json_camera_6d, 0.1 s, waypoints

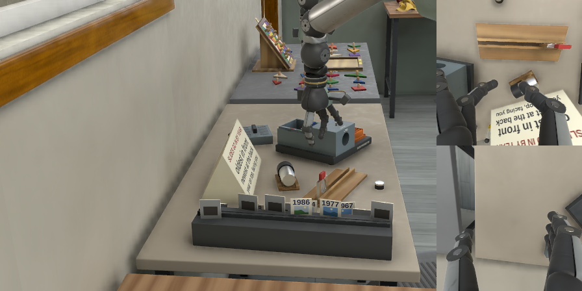R 335 -305 2289, 6 94 34, 8 33 -94, 126, tips 0 -75 145, 23 74 147, 0 74 147, -23 74 147. L 271 -24 1702, 7 93 36, -58 33 -74, 37, tips 0 26 145, 23 -104 128, 0 -28 147, -23 -103 128. Base. Camera 702, -6 -94 -34
{"right": {"position": [0.335, -0.305, 2.289], "rotation": [0.995, -0.078, 0.055, 0.078, 0.331, -0.940], "gripper": 0.126, "thumb": [0.000, -0.075, 0.145], "index": [0.023, 0.074, 0.147], "middle": [0.000, 0.074, 0.147], "ring": [-0.023, 0.074, 0.147]}, "left": {"position": [0.271, -0.024, 1.702], "rotation": [0.811, 0.157, -0.564, -0.581, 0.330, -0.744], "gripper": 0.037, "thumb": [0.000, 0.026, 0.145], "index": [0.023, -0.104, 0.128], "middle": [0.000, -0.028, 0.147], "ring": [-0.023, -0.103, 0.128]}, "base": [0.000, 0.000, 0.000]}

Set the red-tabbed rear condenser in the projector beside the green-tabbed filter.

{"right": {"position": [0.334, -0.305, 2.289], "rotation": [0.995, -0.080, 0.055, 0.078, 0.334, -0.939], "gripper": 0.126, "thumb": [0.000, -0.075, 0.145], "index": [0.023, 0.074, 0.147], "middle": [0.000, 0.074, 0.147], "ring": [-0.023, 0.074, 0.147]}, "left": {"position": [0.269, 0.015, 1.629], "rotation": [0.834, 0.142, -0.534, -0.549, 0.314, -0.774], "gripper": 0.037, "thumb": [0.000, 0.027, 0.145], "index": [0.023, -0.104, 0.127], "middle": [0.000, -0.028, 0.147], "ring": [-0.023, -0.103, 0.128]}, "base": [0.000, 0.000, 0.000]}
